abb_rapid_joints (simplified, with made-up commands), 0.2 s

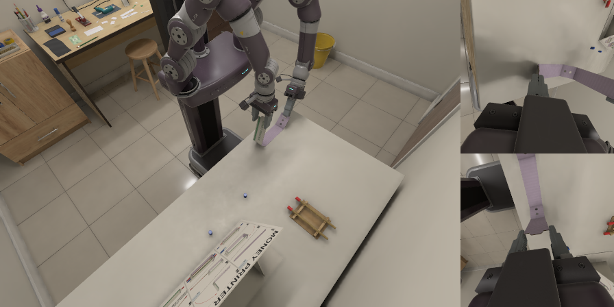R joints -21 26 0 124 -4 30 -66, 374 -80 166, 0 -4 -100, 100 0 0, 48. L joints 12 20 58 96 86 41 -93, 374 110 56, 18 -63 -76, 0 -77 64, 0. Torso joints 699. Base. Camera 739 -571 863, -42 36 -83, 72 70 -6
T_ROB_R: MoveAbsJ [-20.5,26.4,0.3,124.5,-4.3,29.5,-65.7], v10, fine, tool0;
T_ROB_R: g_MoveTo 47.7;
T_ROB_L: MoveAbsJ [12.5,19.8,57.6,96.4,86.4,40.7,-92.9], v10, fine, tool0;
T_ROB_L: g_MoveTo 0.3;
Set_torso [698.6];
Set_base [0.0,0.0,0.0];

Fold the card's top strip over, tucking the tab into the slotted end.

T_ROB_R: MoveAbsJ [-21.5,27.6,1.9,123.5,17.9,24.8,-84.6], v300, fine, tool0;
T_ROB_R: g_MoveTo 45.3;
T_ROB_L: MoveAbsJ [12.5,19.9,57.6,96.4,86.4,40.7,-92.7], v10, fine, tool0;
T_ROB_L: g_MoveTo 0.0;
Set_base [0.1,0.1,0.0];
